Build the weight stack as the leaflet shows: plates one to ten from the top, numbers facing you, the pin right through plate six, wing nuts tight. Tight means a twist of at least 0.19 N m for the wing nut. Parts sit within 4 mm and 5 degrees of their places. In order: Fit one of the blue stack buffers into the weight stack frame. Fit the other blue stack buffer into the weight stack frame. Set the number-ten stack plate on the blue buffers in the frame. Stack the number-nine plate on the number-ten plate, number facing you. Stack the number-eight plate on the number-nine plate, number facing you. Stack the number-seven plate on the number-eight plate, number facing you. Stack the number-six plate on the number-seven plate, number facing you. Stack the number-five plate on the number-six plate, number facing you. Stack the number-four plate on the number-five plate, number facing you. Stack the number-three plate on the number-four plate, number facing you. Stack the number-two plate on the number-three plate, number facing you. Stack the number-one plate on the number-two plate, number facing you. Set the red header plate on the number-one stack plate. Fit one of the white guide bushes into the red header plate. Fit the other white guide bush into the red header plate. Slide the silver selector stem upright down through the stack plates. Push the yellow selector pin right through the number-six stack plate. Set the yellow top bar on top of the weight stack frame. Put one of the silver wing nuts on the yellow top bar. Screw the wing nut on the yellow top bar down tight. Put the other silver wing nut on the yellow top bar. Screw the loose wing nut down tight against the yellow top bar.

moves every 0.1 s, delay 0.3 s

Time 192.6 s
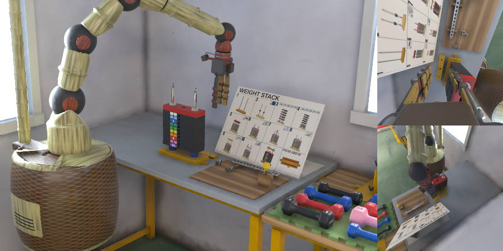C518 R538658800492600504449500414050e448549765

R539526459503504503500
R536527456503504504500
R533527453503505504500
R531528452504505505500
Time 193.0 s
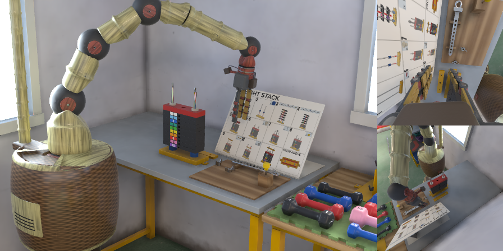C518 R557669784488599508444500417050e466561761

R528528451504505505500
R527529451504505505500
R526528453504506504500
R523528459504505504500
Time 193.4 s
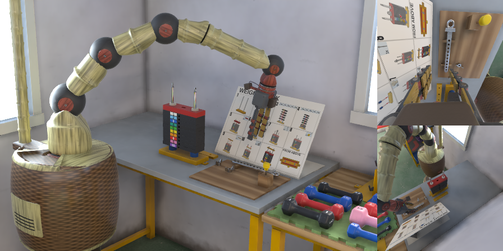C518 R571681765481597515439500421050e483576752

R518527467503504503500
R510526481
R503521493500501500500
R499511500
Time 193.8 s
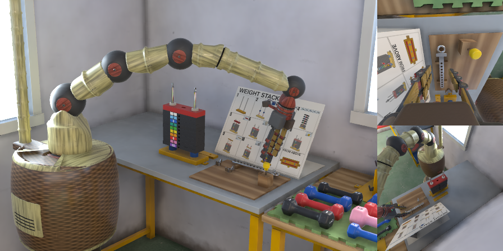C518 R581693747475594522434500425050e496596740

hold
hold
R498498500
R498499500
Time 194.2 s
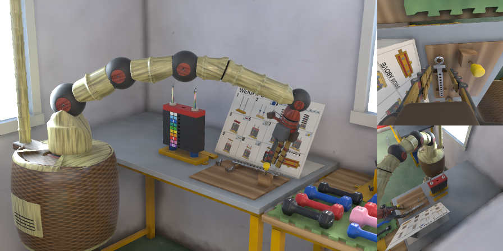C518 R583701744474594523432500426050e500606737

R500505500
R501512499500499500500
R501516499
R500515499
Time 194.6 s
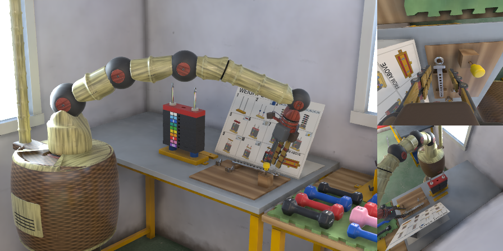C518 R583701744475594523432500426050e500606737

R498508500
hold
hold
hold
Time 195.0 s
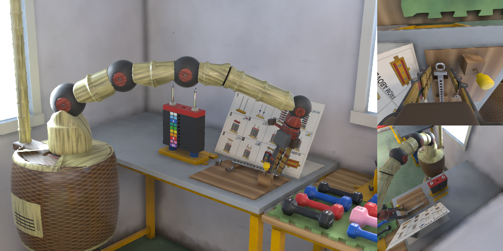C518 R584707743474594523433500426050e501611737

hold
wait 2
R497497500
hold
hold
